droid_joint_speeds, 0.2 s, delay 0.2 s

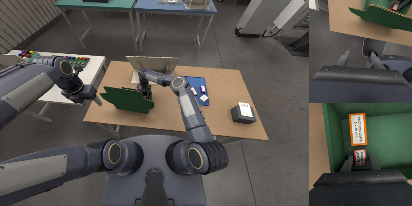R joints -10 93 40 40 -48 84 -127, 519 90 27, -35 6 -93, 18 98 0, 48. L joints 5 -12 -1 118 -21 74 -1, 290 310 331, 0 0 -100, -1 -100 0, 65. Torso joints 579. Base. Head 0 60. Camera 39 2 776, 50 0 -87, 0 -100 0

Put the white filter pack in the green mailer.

[-0.07, -0.45, 0.07, 0.22, 0.17, 0.28, 0.15, 0.57, 0.00, 0.00, 0.00, 0.00, 0.00, 0.00, 0.00, 0.41, -0.001, 0.000, 0.000, 0.00, 0.00, 0.00]
